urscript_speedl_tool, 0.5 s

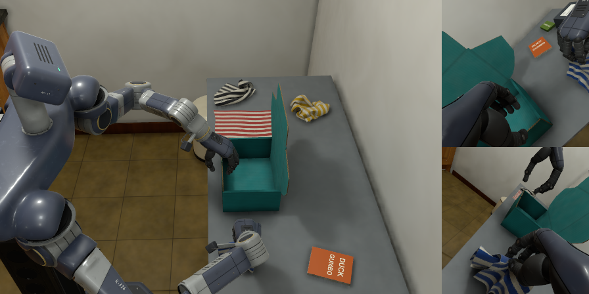R 54 1140 775, 0 99 17, -3 -17 99, 0, tips 18 50 120, 29 58 126, 3 55 125, -13 51 122, -27 53 109. L -6 1047 994, 0 100 0, -99 0 15, 36, tips 15 -21 124, 21 -72 125, 4 -72 125, -13 -73 122, -28 -75 109. Base. Camera 2044, 0 69 72, 100 0 0

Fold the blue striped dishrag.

speedl(in_tool([-0.005, -0.074, 0.035, -0.20, 0.01, 0.00]), a=5) # right
rq_move(255) # right
set_thumb([0.000, 0.000, 0.000]) # right
set_index([0.000, 0.000, 0.000]) # right
set_middle([0.000, 0.000, 0.000]) # right
set_ring([0.000, 0.000, 0.000]) # right
set_little([0.000, 0.000, 0.000]) # right
speedl(in_tool([0.001, 0.000, 0.000, 0.00, 0.00, 0.00]), a=5) # left
rq_move(159) # left
set_thumb([0.000, 0.000, 0.000]) # left
set_index([0.000, 0.000, 0.000]) # left
set_middle([0.000, 0.000, 0.000]) # left
set_ring([0.000, 0.000, 0.000]) # left
set_little([0.000, 0.000, 0.000]) # left
set_base([0.000, 0.000, 0.000])
